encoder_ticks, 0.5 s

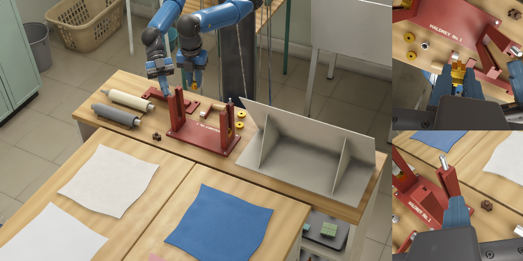R joints 10 -10 103 42 -45 -50, 544 -189 149, 80 34 -50, 39 -92 1, 0. L joints -32 37 69 0 -107 25, 554 -82 211, -2 2 -100, -13 -99 -2, 19. Torso joints 844. Base. Camera 1963 204 1342, -71 -15 -69, -14 99 -7
2158,1929,3217,2522,1540,1475,0,1681,2472,2832,2043,825,2331,19,844,0,0,2048

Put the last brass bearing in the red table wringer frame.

2157,1929,3217,2521,1540,1477,0,1627,2570,2660,2051,918,2218,13,844,0,0,2048
